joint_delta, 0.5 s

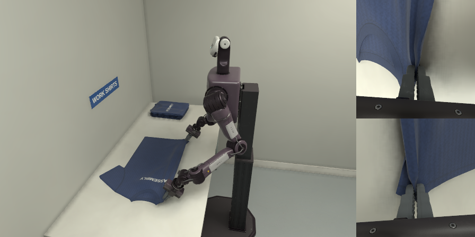R joints -42 -5 8 112 -8 -35 -93, 328 -246 825, 56 0 -83, 83 0 56, 4. L joints -28 -8 42 103 -43 -37 -89, 327 391 825, 56 1 -83, -83 0 -56, 4. Torso joints 875. Base. Camera -30 1402 1909, 22 -86 -47, -97 -23 -4

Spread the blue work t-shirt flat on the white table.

R476492505505495525494496 L481493509503492526496498
